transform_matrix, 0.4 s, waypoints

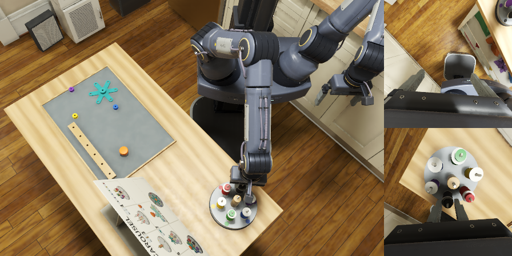R 544 -86 103, 0 0 -100, -10 -100 0, 29. L 319 206 294, 0 0 -100, 0 -100 0, 110. Base. Camera 874 -314 1185, -45 5 -89, 1 100 5
right matrix: 0.995 -0.098 -0.004 0.544 -0.098 -0.995 -0.002 -0.086 -0.004 0.002 -1.000 0.103; gripper: 0.029
left matrix: 1.000 -0.001 0.001 0.319 -0.001 -1.000 -0.001 0.206 0.001 0.001 -1.000 0.294; gripper: 0.110
base: 0.000 0.000 0.000

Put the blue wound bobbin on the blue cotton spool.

right matrix: 0.995 -0.098 -0.001 0.513 -0.098 -0.995 -0.001 -0.127 -0.001 0.002 -1.000 0.163; gripper: 0.034
left matrix: 1.000 -0.001 0.001 0.319 -0.001 -1.000 0.000 0.206 0.001 0.000 -1.000 0.294
